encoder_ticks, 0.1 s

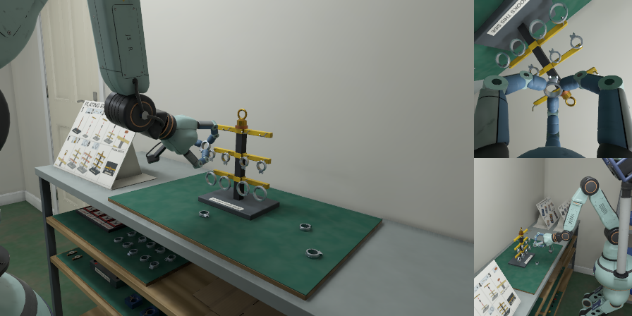R joints -19 21 139 19 -54 -31, 507 124 196, 91 6 -41, 35 42 84, 23, tips 0 -19 131, 17 10 131, -17 10 130. Torso joints 271. Base. Camera -63 -444 356, 75 62 -23, 64 -77 4
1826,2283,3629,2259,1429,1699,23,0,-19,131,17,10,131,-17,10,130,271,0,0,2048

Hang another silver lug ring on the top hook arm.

1799,2339,3598,2298,1284,1463,8,0,-6,123,-1,-1,117,0,0,118,271,0,0,2048
